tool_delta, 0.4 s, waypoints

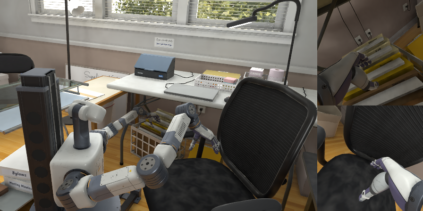R 246 597 1027, 0 100 0, 100 0 2, 96, tips 15 -12 123, 21 106 124, 4 106 125, -13 107 122, -28 104 102. L 24 883 1896, 36 93 12, -65 34 -68, 65, tips 15 -7 125, 21 -87 126, 4 -87 125, -12 -87 122, -28 -90 109. Base. Camera 1221, 2 35 94, 100 -5 0

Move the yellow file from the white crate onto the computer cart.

R500500500 L497492538500500500501t500500500i500500500m500500500r500500500l500500500 B500500500
